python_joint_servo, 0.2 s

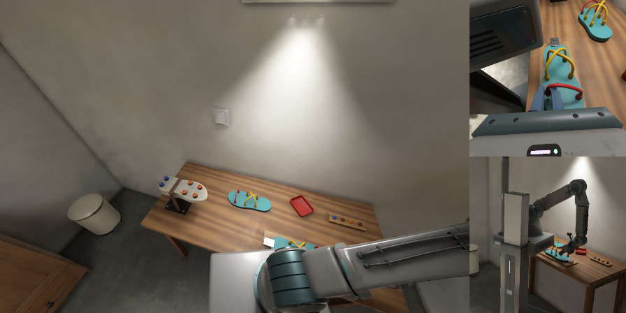R joints 90 51 4 128 19 50 5, 137 -208 77, 26 71 -65, 94 -35 -1, 12. Torso joints 590. Base. Camera 5 144 825, 72 -5 -70, -7 -100 0
arm.servo_j([1.577, 0.886, 0.061, 2.225, 0.337, 0.871, 0.082])
arm.gripper.move(0.012)
torso.move(0.590)
base.move(0.000, 0.000, 0.000)

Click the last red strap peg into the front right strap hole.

arm.servo_j([1.580, 0.902, 0.057, 2.210, 0.333, 0.872, 0.078])
arm.gripper.move(0.000)
